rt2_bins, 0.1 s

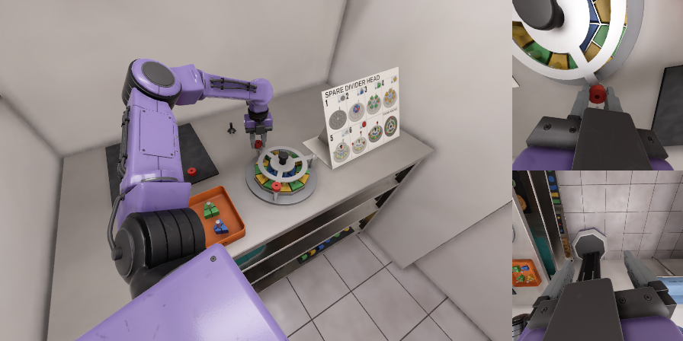R 388 -171 384, 0 0 -100, 0 -100 0, 94. L 489 548 93, 0 0 -100, -87 49 0, 30. Base. Head 52 48. Camera 99 62 630, 41 53 -74, 79 -62 0

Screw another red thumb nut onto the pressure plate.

0 128 128 128 128 128 128 0 128 128 128 128 128 129 146 128 128 128 128 128
